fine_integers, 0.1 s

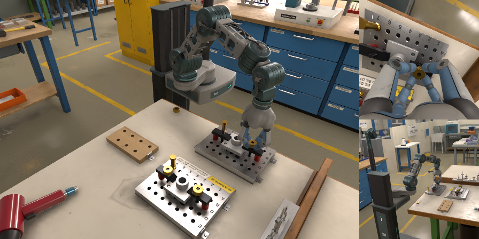R 533 -254 96, 0 0 -100, 95 -30 0, 25, tips 0 -22 156, 22 0 156, 0 22 156, -22 0 156. Base. Camera 838 -917 703, -57 56 -60, 70 72 0
53262,-25412,9576,25346,18541,-30,2489,0,-2189,15635,2201,0,15622,0,2200,15643,-2192,0,15604,0,0,0

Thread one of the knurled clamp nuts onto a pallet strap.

53259,-25420,9487,29336,11223,-34,986,0,-884,15022,102,0,14521,0,-108,14344,-183,0,14506,-12,0,1
